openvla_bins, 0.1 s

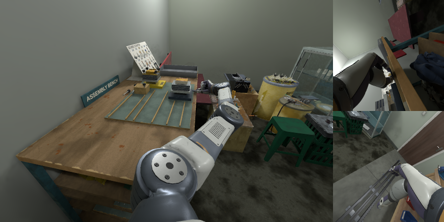R 570 250 130, 0 85 52, 99 -6 10, 96, tips 15 -12 123, 21 106 124, 4 106 125, -13 107 122, -28 104 102. L 211 -140 944, -82 4 57, -50 45 -74, 5, tips 14 -32 124, 16 -61 125, 7 -44 67, -10 -41 60, -21 -41 54. Base. Head 83 31. Camera 391, 0 -85 -52

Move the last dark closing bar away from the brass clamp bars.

128 128 128 128 128 128 255 128 128 128 128 128 128 128 128 128 128 128 128 128 128 128 128 128 128 128 128 128 0 128 128 128 128 128 128 128 128 128 128 128 128 128 128 128 128 128 128 128 128
